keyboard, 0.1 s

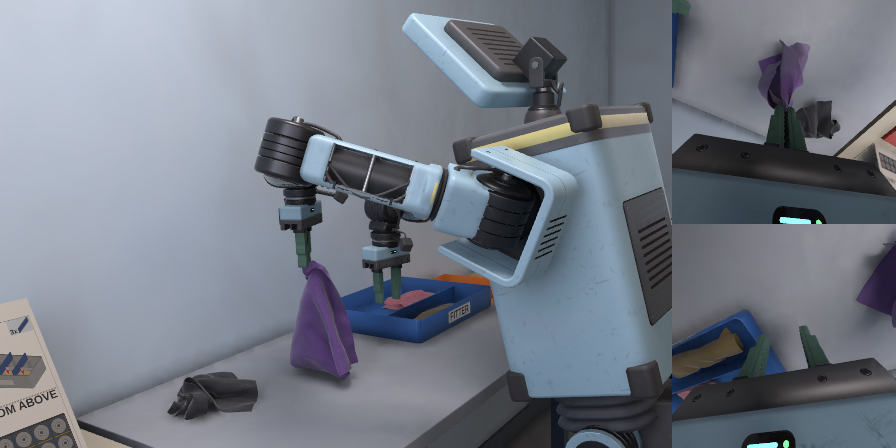R 101 403 1627, 0 100 0, -75 0 -66, 43. L -79 280 1460, 1 100 0, -36 1 -93, 3. Base. Camera 534, -1 14 99, 100 5 0

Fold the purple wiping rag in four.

-
